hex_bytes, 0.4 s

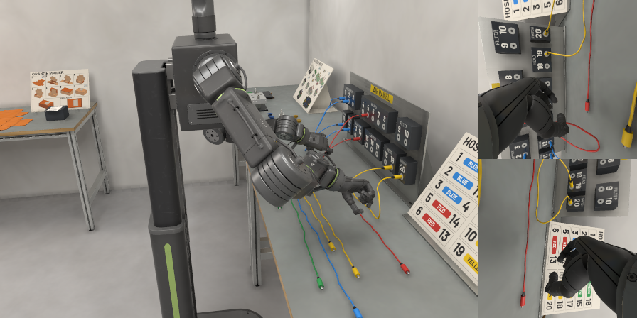R 325 575 982, 49 73 -48, 73 -4 68, 13, tips 14 21 90, 14 57 91, 5 36 62, -9 34 55, -18 33 50. L 277 574 1407, 27 72 64, -94 5 34, 13, tips 14 -21 91, 14 -57 92, 6 -36 62, -8 -34 55, -18 -33 50. Base. Camera 687, -2 38 92, 100 5 0

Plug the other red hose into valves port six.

6D06D2A83A4B777A7AD7180080080080080080080080080080080080080080080081783595C64E78E630D61800800800800800800800800800800800800800800800800800800
